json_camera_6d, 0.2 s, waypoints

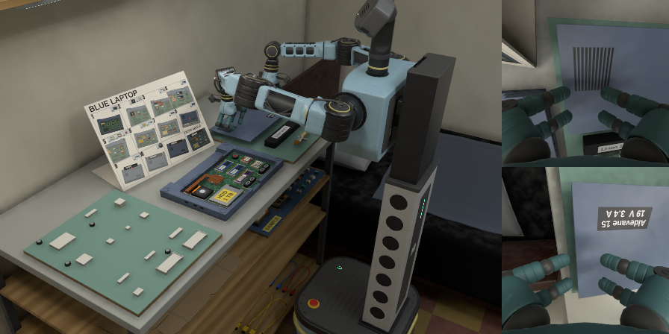R 73 -279 2077, -8 91 40, -51 31 -80, 34, tips 19 -26 110, 19 25 109, -19 25 109, -19 -25 109. L -70 -151 1873, 8 77 63, 51 -57 64, 34, tips 19 25 110, 19 -25 110, -19 -25 110, -19 25 110. Base. Camera 1740, 0 -85 -53
{"right": {"position": [0.073, -0.279, 2.077], "rotation": [0.855, 0.270, -0.442, -0.512, 0.306, -0.803], "gripper": 0.034, "thumb": [0.019, -0.026, 0.110], "index": [0.019, 0.025, 0.109], "middle": [-0.019, 0.025, 0.109], "ring": [-0.019, -0.025, 0.109]}, "left": {"position": [-0.070, -0.151, 1.873], "rotation": [-0.856, -0.267, 0.442, 0.510, -0.575, 0.640], "gripper": 0.034, "thumb": [0.019, 0.025, 0.110], "index": [0.019, -0.025, 0.110], "middle": [-0.019, -0.025, 0.110], "ring": [-0.019, 0.025, 0.110]}, "base": [0.000, 0.000, 0.000]}

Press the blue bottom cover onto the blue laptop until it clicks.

{"right": {"position": [0.073, -0.268, 2.075], "rotation": [0.855, 0.269, -0.444, -0.513, 0.312, -0.800], "gripper": 0.035, "thumb": [0.019, -0.026, 0.109], "index": [0.019, 0.026, 0.109], "middle": [-0.019, 0.026, 0.109], "ring": [-0.019, -0.026, 0.109]}, "left": {"position": [-0.071, -0.139, 1.872], "rotation": [-0.852, -0.276, 0.445, 0.518, -0.579, 0.630], "gripper": 0.034, "thumb": [0.019, 0.026, 0.110], "index": [0.019, -0.025, 0.110], "middle": [-0.019, -0.025, 0.110], "ring": [-0.019, 0.025, 0.110]}, "base": [0.000, 0.000, 0.000]}
